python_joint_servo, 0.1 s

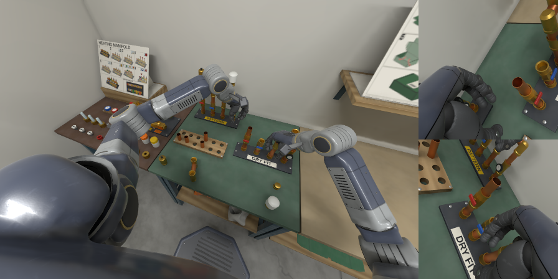R joints 39 52 -63 103 49 -82 7, 503 -94 966, 0 0 -100, 79 61 0, 31, tips 15 24 124, 24 70 125, 7 70 125, -10 40 66, -22 39 60. L joints 33 76 -70 86 65 -72 15, 581 87 1025, -1 -1 -100, -85 53 0, 31, tips 15 -24 124, 24 -70 125, 6 -70 125, -10 -41 65, -21 -39 59. Torso joints 590. Base. Head 22 51. Camera 105 28 1445, 59 24 -78, 37 -93 0
right.servo_j([0.678, 0.912, -1.105, 1.796, 0.859, -1.431, 0.119])
right.gripper.move(0.031)
right.move_thumb(0.015, 0.024, 0.124)
right.move_index(0.024, 0.070, 0.125)
right.move_middle(0.007, 0.070, 0.125)
right.move_ring(-0.010, 0.040, 0.066)
right.move_little(-0.022, 0.039, 0.060)
left.servo_j([0.579, 1.334, -1.219, 1.493, 1.135, -1.261, 0.268])
left.gripper.move(0.031)
left.move_thumb(0.015, -0.024, 0.124)
left.move_index(0.024, -0.070, 0.125)
left.move_middle(0.006, -0.070, 0.125)
left.move_ring(-0.010, -0.041, 0.065)
left.move_little(-0.021, -0.039, 0.059)
torso.move(0.590)
base.move(0.000, 0.000, 0.000)
head.move(0.381, 0.884)

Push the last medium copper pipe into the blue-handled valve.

right.servo_j([0.489, 0.960, -1.105, 1.712, 0.791, -1.399, 0.246])
right.move_thumb(0.015, 0.024, 0.125)
right.move_index(0.024, 0.069, 0.125)
right.move_middle(0.007, 0.070, 0.126)
right.move_ring(-0.010, 0.041, 0.065)
right.move_little(-0.021, 0.039, 0.059)
left.servo_j([0.735, 1.305, -1.198, 1.537, 1.220, -1.273, 0.103])
left.move_thumb(0.015, -0.023, 0.124)
left.move_index(0.023, -0.070, 0.125)
left.move_ring(-0.010, -0.041, 0.066)
